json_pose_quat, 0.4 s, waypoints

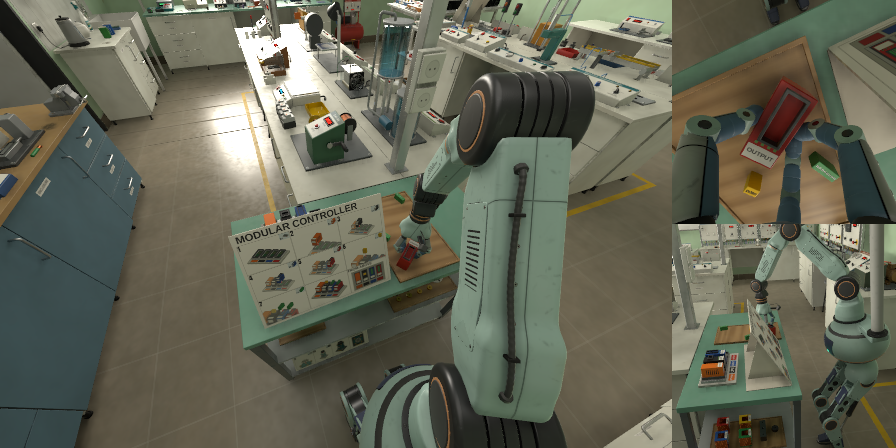R 371 -193 56, -11 7 -99, 79 61 -4, 27, tips 0 -32 147, 6 15 139, -5 15 139. Base. Camera 44 183 728, 60 -22 -77, -35 -94 0
{"arm": {"position": [0.371, -0.193, 0.056], "rotation": [0.064, -0.440, -0.896, -0.010], "gripper": 0.027, "thumb": [0.000, -0.032, 0.147], "index": [0.006, 0.015, 0.139], "middle": [-0.005, 0.015, 0.139]}, "base": [0.000, 0.000, 0.000]}

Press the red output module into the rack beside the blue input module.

{"arm": {"position": [0.371, -0.193, 0.060], "gripper": 0.012, "thumb": [0.000, 0.009, 0.124], "index": [-0.015, -0.009, 0.118], "middle": [0.015, -0.009, 0.119]}}
